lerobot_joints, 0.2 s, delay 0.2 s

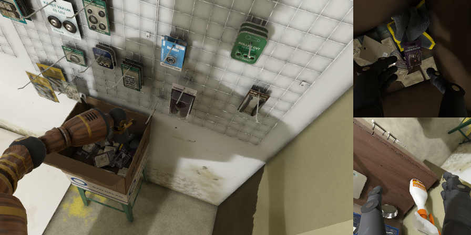R joints 53 0 61 0 -114 -90, 699 -237 1114, 0 0 -100, 0 100 0, 126, tips 0 -75 145, 23 74 147, 0 74 147, -23 74 147. L joints 2 43 60 -131 72 -87, 392 606 801, -1 -5 -100, 42 -91 4, 63, tips 0 41 145, 23 -40 147, 0 -40 147, -23 -40 146. Torso joints 916. Camera 322 77 1884, 29 47 -83, 93 -35 13
{"right_j1.pos": 52.8, "right_j2.pos": 0.0, "right_j3.pos": 61.3, "right_j4.pos": 0.0, "right_j5.pos": -114.2, "right_j6.pos": -90.0, "right_grip.pos": 100, "right_thumb_x.pos": 0.0, "right_thumb_y.pos": -75.3, "right_thumb_z.pos": 145.1, "right_index_x.pos": 23.0, "right_index_y.pos": 73.6, "right_index_z.pos": 146.7, "right_middle_x.pos": 0.0, "right_middle_y.pos": 73.6, "right_middle_z.pos": 146.7, "right_ring_x.pos": -23.0, "right_ring_y.pos": 73.6, "right_ring_z.pos": 146.7, "left_j1.pos": 1.7, "left_j2.pos": 43.4, "left_j3.pos": 60.2, "left_j4.pos": -130.7, "left_j5.pos": 72.0, "left_j6.pos": -87.4, "left_grip.pos": 50, "left_thumb_x.pos": 0.0, "left_thumb_y.pos": 41.4, "left_thumb_z.pos": 145.1, "left_index_x.pos": 23.0, "left_index_y.pos": -40.2, "left_index_z.pos": 146.6, "left_middle_x.pos": 0.0, "left_middle_y.pos": -39.8, "left_middle_z.pos": 146.5, "left_ring_x.pos": -23.0, "left_ring_y.pos": -40.1, "left_ring_z.pos": 146.4, "t1.pos": 916.1}

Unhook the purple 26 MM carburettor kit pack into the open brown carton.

{"right_j1.pos": 52.8, "right_j2.pos": 0.0, "right_j3.pos": 61.3, "right_j4.pos": 0.0, "right_j5.pos": -114.1, "right_j6.pos": -90.0, "right_grip.pos": 100, "right_thumb_x.pos": 0.0, "right_thumb_y.pos": -75.3, "right_thumb_z.pos": 145.1, "right_index_x.pos": 23.0, "right_index_y.pos": 73.6, "right_index_z.pos": 146.8, "right_middle_x.pos": 0.0, "right_middle_y.pos": 73.6, "right_middle_z.pos": 146.8, "right_ring_x.pos": -23.0, "right_ring_y.pos": 73.6, "right_ring_z.pos": 146.8, "left_j1.pos": -13.9, "left_j2.pos": 56.9, "left_j3.pos": 85.5, "left_j4.pos": -127.4, "left_j5.pos": 69.6, "left_j6.pos": -68.2, "left_grip.pos": 51, "left_thumb_x.pos": 0.0, "left_thumb_y.pos": 42.0, "left_thumb_z.pos": 145.2, "left_index_x.pos": 23.0, "left_index_y.pos": -40.4, "left_index_z.pos": 146.5, "left_middle_x.pos": 0.0, "left_middle_y.pos": -40.1, "left_middle_z.pos": 146.4, "left_ring_x.pos": -23.0, "left_ring_y.pos": -40.4, "left_ring_z.pos": 146.1, "t1.pos": 916.2}
